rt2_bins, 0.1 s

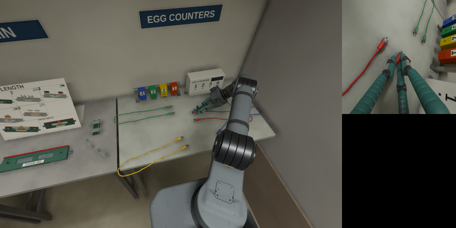R 627 -166 20, 15 69 -71, 15 69 70, 17. Base. Camera 14 151 809, 61 -14 -78, -23 -97 0

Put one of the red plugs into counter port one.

0 128 128 128 128 128 128 255 128 128 128
